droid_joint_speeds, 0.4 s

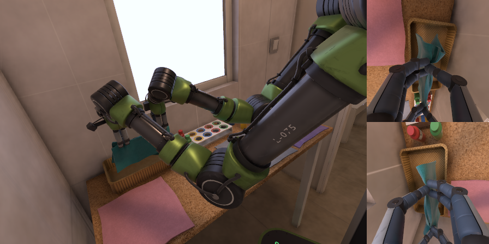R joints -37 32 90 -47 -90 -130, 625 56 187, 22 -11 -97, -87 43 -24, 0, tips 0 -5 141, 12 7 144, -12 7 144. L joints 3 26 100 24 -77 156, 691 190 187, 21 -11 -97, 87 -43 24, 0, tips 0 2 141, 12 -5 144, -12 -4 144. Torso joints 595. Base. Camera 171 510 517, 52 -72 -45, -84 -52 -13

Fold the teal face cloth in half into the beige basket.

[-0.03, -0.03, 0.05, -0.03, -0.01, 0.00, 1.00, 0.000, 0.000, 0.000, 0.000, 0.000, 0.000, 0.000, 0.000, 0.000, 0.01, -0.03, 0.05, 0.00, -0.02, 0.00, 1.00, 0.000, 0.000, 0.000, 0.000, 0.000, 0.000, 0.000, 0.000, 0.000, 0.000, 0.000, 0.000, 0.000]
